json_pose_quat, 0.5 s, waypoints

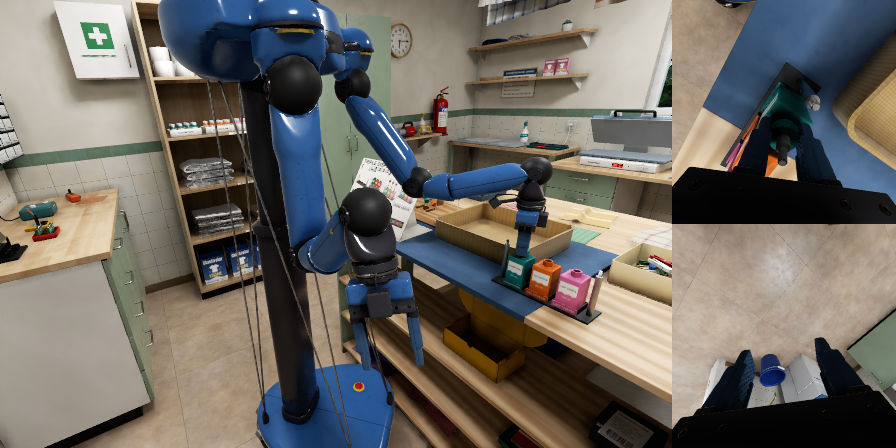R 326 -471 181, 22 -23 -95, 96 20 18, 69. L 599 101 119, -1 0 -100, 27 96 0, 30. Base. Camera 391 -864 555, -32 87 -36, 95 32 -5
{"right": {"position": [0.326, -0.471, 0.181], "rotation": [0.162, 0.633, 0.757, -0.018], "gripper": 0.069}, "left": {"position": [0.599, 0.101, 0.119], "rotation": [0.002, -0.135, -0.991, 0.001], "gripper": 0.030}, "base": [0.000, 0.000, 0.000]}

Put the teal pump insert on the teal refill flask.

{"left": {"position": [0.602, 0.102, 0.118], "rotation": [0.000, -0.616, -0.788, 0.000], "gripper": 0.000}}
